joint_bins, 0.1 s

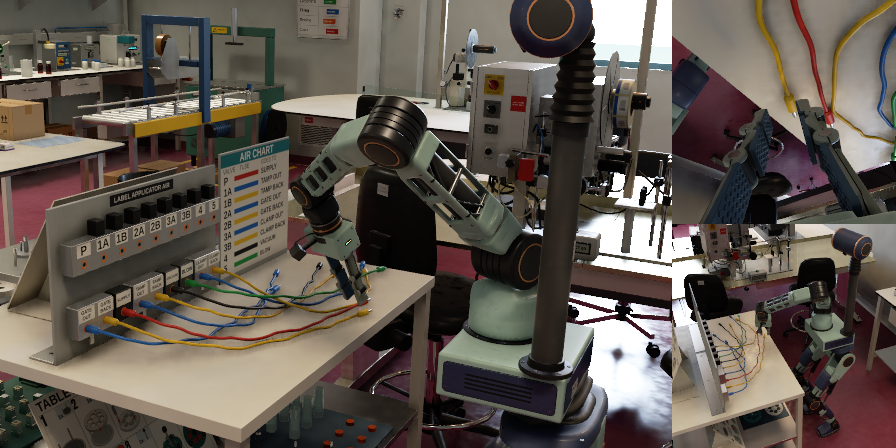R joints -63 47 -77 122 23 53 84, 384 -94 68, -15 -44 -89, 94 -34 1, 30. Torso joints 318. Base. Camera -333 1477 678, 42 -87 -26, -89 -44 3

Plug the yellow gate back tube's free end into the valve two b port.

130 128 129 128 129 127 127 55 128 128 128 128
